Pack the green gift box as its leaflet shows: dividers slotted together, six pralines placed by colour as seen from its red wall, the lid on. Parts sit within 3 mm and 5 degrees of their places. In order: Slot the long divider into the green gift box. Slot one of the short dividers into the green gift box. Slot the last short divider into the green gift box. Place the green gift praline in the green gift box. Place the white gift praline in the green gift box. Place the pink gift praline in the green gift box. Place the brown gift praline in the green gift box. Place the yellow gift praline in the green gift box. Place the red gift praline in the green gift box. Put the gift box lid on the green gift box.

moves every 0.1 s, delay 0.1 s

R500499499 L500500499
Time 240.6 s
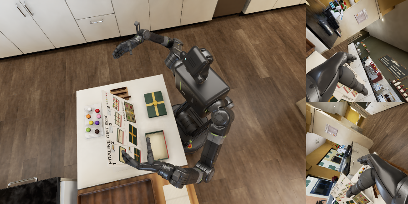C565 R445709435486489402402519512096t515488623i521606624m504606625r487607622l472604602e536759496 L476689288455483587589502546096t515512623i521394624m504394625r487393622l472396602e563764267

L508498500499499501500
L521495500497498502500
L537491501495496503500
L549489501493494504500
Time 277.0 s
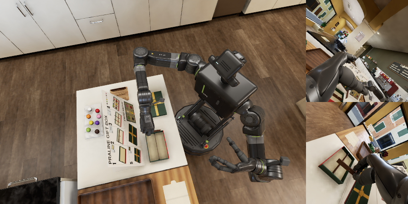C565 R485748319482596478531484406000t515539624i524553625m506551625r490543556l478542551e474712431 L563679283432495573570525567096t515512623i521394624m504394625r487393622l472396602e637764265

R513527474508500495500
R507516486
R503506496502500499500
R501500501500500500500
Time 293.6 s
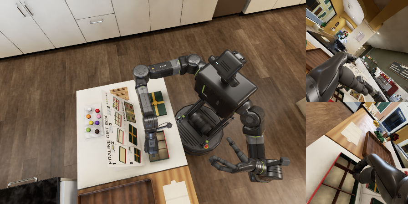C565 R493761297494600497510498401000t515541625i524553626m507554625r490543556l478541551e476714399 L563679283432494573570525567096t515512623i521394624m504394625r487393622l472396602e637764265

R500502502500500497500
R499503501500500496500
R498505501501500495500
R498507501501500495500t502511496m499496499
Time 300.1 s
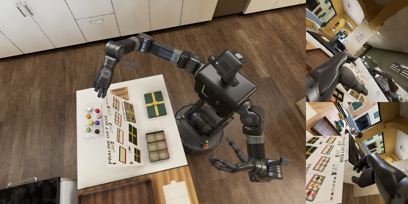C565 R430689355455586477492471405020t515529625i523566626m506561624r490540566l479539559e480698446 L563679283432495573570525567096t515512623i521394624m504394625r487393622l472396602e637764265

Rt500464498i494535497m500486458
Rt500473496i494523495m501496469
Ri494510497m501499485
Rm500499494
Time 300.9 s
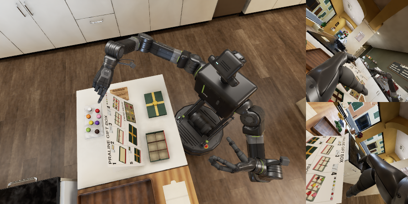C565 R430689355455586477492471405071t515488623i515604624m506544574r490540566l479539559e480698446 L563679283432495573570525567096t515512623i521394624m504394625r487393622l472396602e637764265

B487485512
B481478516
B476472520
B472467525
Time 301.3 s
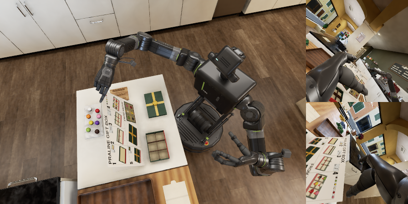C565 R432689357456586476496471404072t515488623i516605624m506544574r490540566l479539559e479698450 L568679291429494570567525570096t515512623i521394624m504394625r487393622l472396602e641764274

B467461530
B464457533
B460453536
B458450537
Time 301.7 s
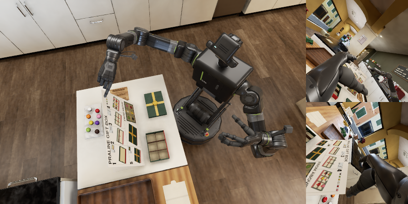C565 R436689365458586472504471404072t515488623i516605624m506544574r490540566l479539559e474698460 L576679310423494564561525575096t515512623i521394624m504394625r487393622l472396602e650764298

B455446540
B454444542
B453443543
B453443543
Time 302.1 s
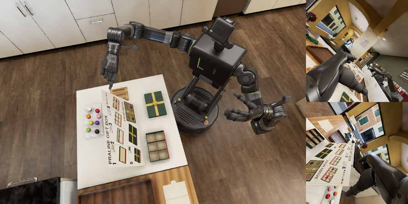C565 R439689375462586467515471406072t515488623i516605624m506544574r490540566l479539559e466698474 L585679338416494554552525582096t515512623i521394624m504394625r487393622l472396602e660764333

B453443542
B454444542
B456446540
B456447540
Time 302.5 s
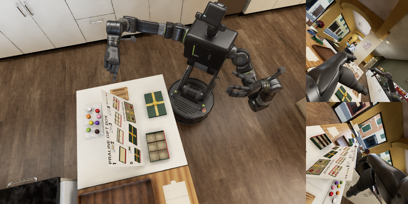C565 R441689386466586462527470408072t515488623i516605624m506544574r490540566l479539559e456698487 L591679367410495544541525588096t515512623i521394624m504394625r487393622l472396602e665764371

B460452536
B463456533
B466460530
B471466526
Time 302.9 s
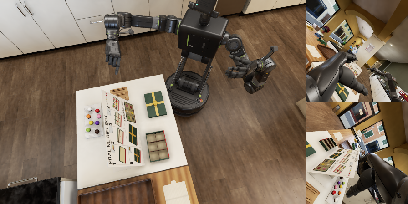C565 R441689396470586459536470412072t515488623i516605624m506544574r490540566l479539559e446698498 L592679392406495534532525591096t515512623i521394624m504394625r487393622l472396602e666764405

B475471522
B480476518
B485483513
B491490508
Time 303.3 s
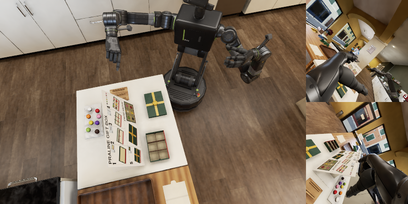C565 R441689402473586457541470414072t515488623i516605624m506544574r490540566l479539559e439698504 L592679407404495528526525593096t515512623i521394624m504394625r487393622l472396602e665764427

B496495504
B500494505
B501487512
B502477521
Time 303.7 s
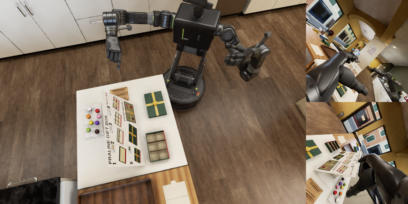C565 R442689401473586457543471415072t515488623i516605624m506544574r490540566l479539559e437698505 L593679409404494527525525594096t515512623i521394624m504394625r487393622l472396602e664764432

B503466529
B504457537
B505449544
R499500500 B506443550
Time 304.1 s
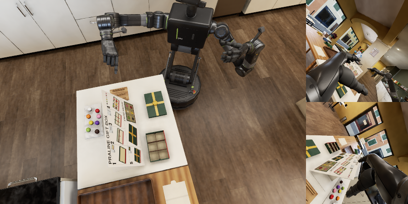C565 R438689394477586455550470419072t515488623i516605624m506544574r490540566l479539559e425698498 L587679415402494518516525595096t515512623i521394624m504394625r487393622l472396602e658764442

B507439553
B507436557
B508434559
B508432560
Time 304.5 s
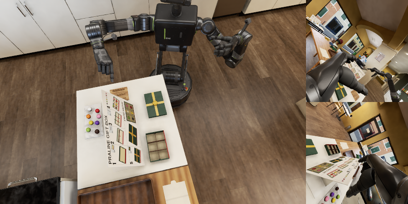C565 R433689380485586452562471428072t515488623i516605624m506544574r490540566l479539559e405698482 L577679425400495502501525597096t515512623i521394624m504394625r487393622l472396602e643764462

B508432559
B507435557
B507438554
B506444549
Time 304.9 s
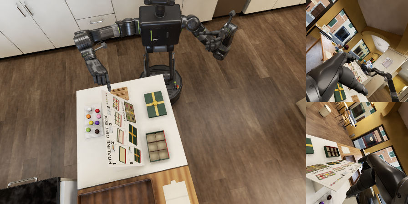C565 R429689364493586450574470439072t515488623i516605624m506544574r490540566l479539559e385698460 L564679433401495485484525596096t515512623i521394624m504394625r487393622l472396602e623764481

B505450544
B504459537
B503467529
B502476521
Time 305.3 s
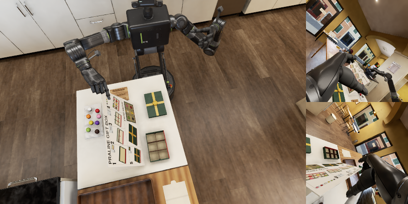C565 R429689353500586450581470449072t515488623i516605624m506544574r490540566l479539559e373698441 L554679437404495474473525593096t515512623i521394624m504394625r487393622l472396602e606764493

B501486512
hold
hold
hold
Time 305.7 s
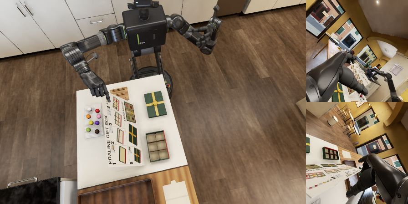C565 R429689350501586450582470451072t515488623i516605624m506544574r490540566l479539559e370698434 L552679438405495471470525592096t515512623i521394624m504394625r487393622l472396602e600764497

hold
hold
hold
hold
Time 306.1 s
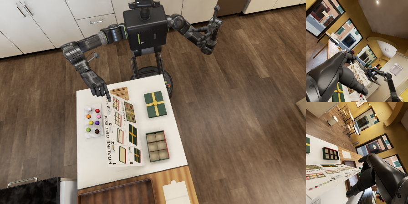C565 R429689350501586450582471451072t515488623i516605624m506544574r490540566l479539559e370698435 L552679438405495471470525592096t515512623i521394624m504394625r487393622l472396602e601764496

hold
R490501501500502499500t500501501i499494502
R479506500500505498500t500507501i499488501
R467520497500508498500t501512501i500485501
R463533495499510499500t500514501i500489500
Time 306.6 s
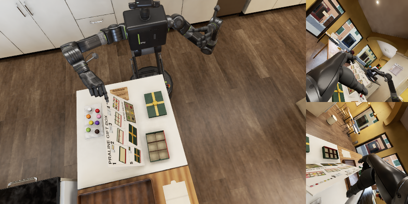C565 R426690350500586450580470449068t515489623i515599626m506544574r490540566l479539559e368699436 L552679438405494471470525592096t515512623i521394624m504394625r487393622l472396602e601764496

R462543492499510499500i500490500
R464545491499510499500t500505499i500488500
R466546489500509499500t500503498i500489500
R466547487501508500500t500508500i500489500
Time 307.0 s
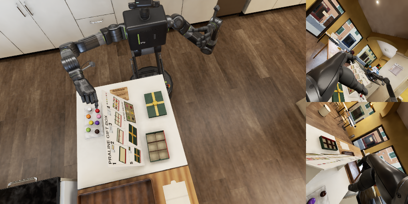C565 R412705347496586449573468439045t515504625i515584626m506544574r490540566l479539559e360707443 L552679438405495471470525592096t515512623i521394624m504394625r487393622l472396602e601764496

R467547485504507499500t500511500i500495500e493510509
R467547483506506498500t500511500i500496500
R470547483509506496500t500510500
R471548483512506495500t500500499i500495500r500500499
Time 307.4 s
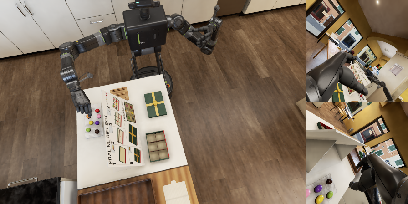C565 R399723341492588453566470431031t515514625i515574626m506544574r490540566l479539559e357711446 L552679438405495471470525592096t515512623i521394624m504394625r487393622l472396602e601764497

R474549483514505494500t501503499i501492498m500500498r500500498l500500498
R477550483516505494500t500503500i500500499m500499500r499500500l501500500
R481551485517505493500t500504500i500499500m500499500
R486549489517505493500t500501500i499504501m500500501r500500501l500500501
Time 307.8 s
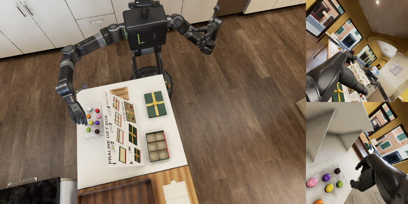C565 R389742335496595470559478422023t515519624i516568624m506544573r490540565l479539558e361715441 L552679438405495471470525592096t515512623i521394624m504394625r487393622l472396602e601764497

R491541493515504494500t500501500i500500501e520507478
R496531496511503495500i500502500e517505481
R498516499506502497500i500501500
hold
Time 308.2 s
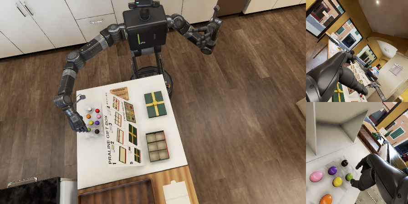C565 R385759332503599490553490416022t515521624i515572625m506543574r490540566l479539559e369718432 L552679438405495471470525592096t515512623i521394624m504394625r487393622l472396602e601764496

hold
hold
hold
hold
hold
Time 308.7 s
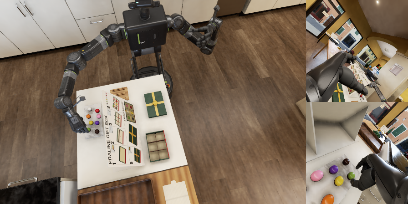C565 R385761332505600493552491415022t515521624i515572625m506543574r490540566l479539559e370719431 L552679438405495471470525592096t515512623i521394624m504394625r487393622l472396602e601764497

R501498500
hold
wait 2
R500505502
R499513502
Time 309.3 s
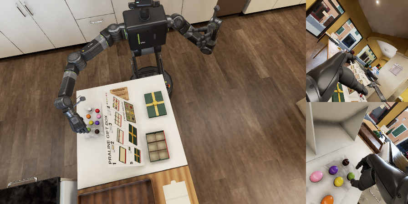C565 R385761331505600492552491415022t515521624i515572625m506543574r490540566l479539559e370719431 L552679438405495471470525592096t515512623i521394624m504394625r487393622l472396602e601764497

R499517502
R500515502
R501508501
hold
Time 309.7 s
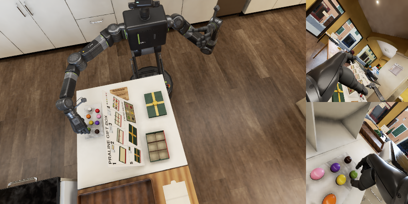C565 R385767332505600492552491415022t515521624i515572625m506543574r490540566l479539559e370721431 L552679438405495471470525592096t515512623i521394624m504394625r487393622l472396602e601764497

R500498501
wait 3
Rt500502500i500498500
Rt500504500i500495500
Rt500504500
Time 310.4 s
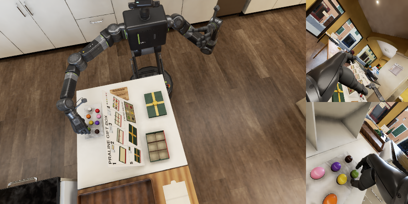C565 R385768332505600492552491415022t515521624i515572625m506543574r490540566l479539559e370722432 L552679438405495471470525592096t515512623i521394624m504394625r487393622l472396602e601764497

Rt500504500i500495500
Rt500503500i500495500
Rt500503500i500495500
Rt499500500i500499500
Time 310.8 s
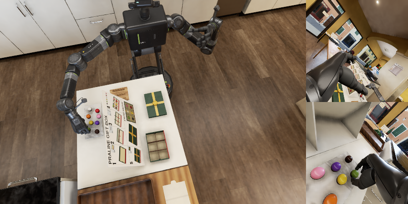C565 R385768332505600492552491415015t515526624i516567626m506543574r490540566l479539559e370722432 L552679438405495471470525592096t515512623i521394624m504394625r487393622l472396602e601764497

Rt500505499i500495498m500500499r500501499l500500499
Rt500507499i500493498m500500497r500500497l501500497
R500494501t501508498
R500487501500501501500i501494499m500500497r500500497
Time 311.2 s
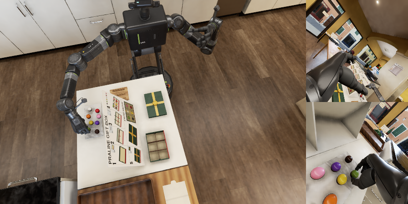C565 R385768332505600492552491415014t515526624i515565625m506544573r490540565l479539558e370722432 L552679438405495471470525592096t515512623i521394624m504394625r487393622l472396602e601764497

R501477501m500500497r500500497l501500498
R501469502499502501500m500500497r500500497l500500498
R500463502494506502500i501493498m500500497r500500497l500500498
R498459503490510503500
